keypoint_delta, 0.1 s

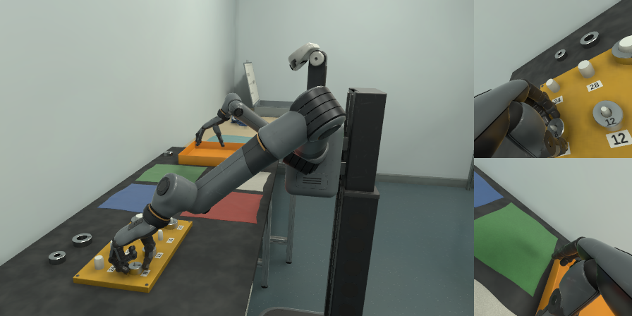R -119 397 1598, 0 100 0, -98 0 18, 96, tips 17 -13 122, 29 106 123, 6 107 125, -18 107 121. L -241 488 739, -1 100 0, 99 1 13, 29, tips 17 -20 124, 25 -66 125, 6 -64 125, -14 -43 56. Base. Camera 523, 0 28 96, 100 -2 0

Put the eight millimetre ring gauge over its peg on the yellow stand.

R500500500 L500500500519500502481500498t500508500i501489500m500487500r500503506 B500500500
